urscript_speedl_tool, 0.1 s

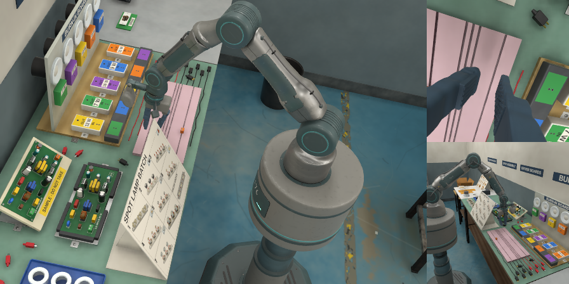R -27 1420 1381, -9 100 1, -99 -9 14, 26. Base. Camera 1523, 11 73 68, 99 -15 0

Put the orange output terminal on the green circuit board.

speedl(in_tool([-0.160, -0.181, -0.014, -0.09, -0.06, -0.02]), a=5)
rq_move(182)
set_base([0.000, 0.000, 0.00])
